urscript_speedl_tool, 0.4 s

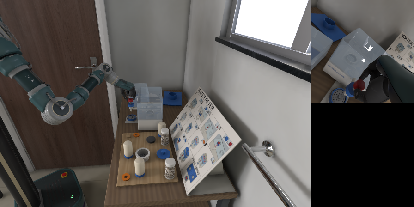R -147 477 918, 14 99 2, 99 -14 10, 11, tips 15 29 124, 15 65 125, 6 44 66, -10 42 59, -22 40 54. Base. Camera 628, 0 49 87, 100 0 0

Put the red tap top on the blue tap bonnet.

speedl(in_tool([0.000, -0.002, 0.019, 0.00, 0.00, 0.00]), a=5)
rq_move(255)
set_thumb([0.000, 0.000, 0.000])
set_index([0.000, 0.000, 0.000])
set_middle([0.000, 0.000, 0.000])
set_ring([0.000, 0.000, 0.000])
set_little([0.000, 0.000, 0.000])
set_base([0.000, 0.000, 0.000])
